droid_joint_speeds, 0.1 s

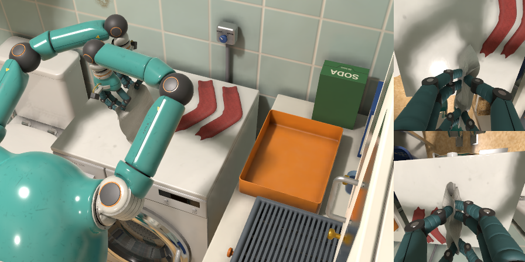R joints 145 46 -86 98 115 -93 -8, 448 -19 1034, 9 -11 -99, 1 99 -11, 0, tips 0 -20 143, 12 -3 143, -12 -5 144. L joints 134 37 -78 66 -68 95 -29, 552 -21 1039, -1 -11 -99, -1 -99 11, 0, tips 0 17 143, 12 -1 145, -12 3 145. Torso joints 384. Base. Camera -564 -744 2181, 63 28 -72, 37 -93 -3

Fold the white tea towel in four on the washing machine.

[-0.09, -0.32, -0.12, -0.15, -0.05, 0.25, 0.09, 1.00, 0.000, 0.000, 0.000, 0.000, 0.000, 0.000, 0.000, 0.000, 0.000, -0.11, 0.32, -0.25, 0.41, 0.03, -0.22, -0.03, 1.00, 0.000, 0.000, 0.000, 0.000, 0.000, 0.000, 0.000, 0.000, 0.000, -0.003, 0.000, 0.000, 0.00]
